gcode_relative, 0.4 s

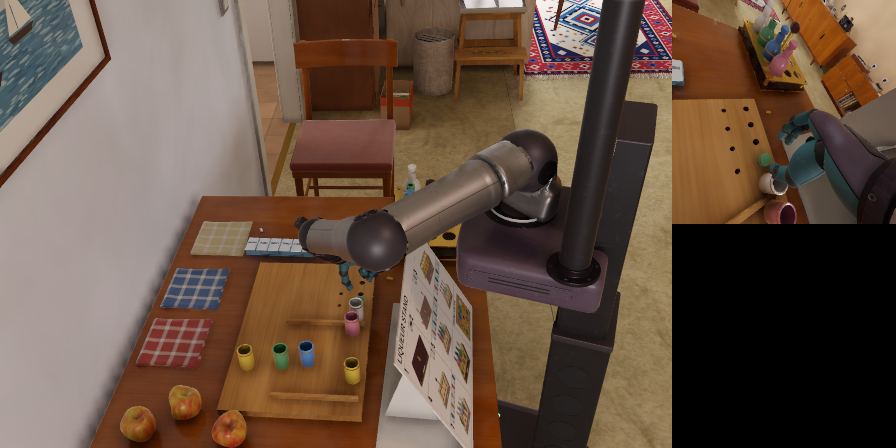R 414 -5 101, 0 -1 -100, -49 -87 1, 38, tips 15 20 124, 24 73 125, 6 73 126, -10 40 66, -21 39 60. Base. Camera -72 1106 1200, 34 -72 -61, -92 -38 -7

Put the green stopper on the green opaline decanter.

G91 G1 X0.4 Y2.7 Z-20.9 A0.0 B0.2 C-1.3 S37.6
